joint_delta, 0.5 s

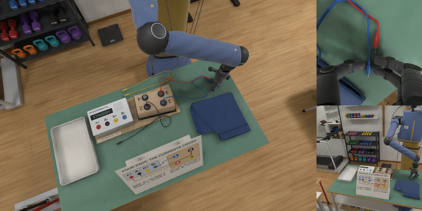R joints 75 -4 -114 85 -66 -13 36, 592 224 9, -1 0 -100, -81 59 0, 21, tips 0 -22 158, 15 21 160, -15 21 160. Torso joints 932. Base. Camera 1032 -166 1047, -30 0 -95, 9 100 -3

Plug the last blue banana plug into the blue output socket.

R494499497493505497495498t500503501i500497500m500498500 B500500500
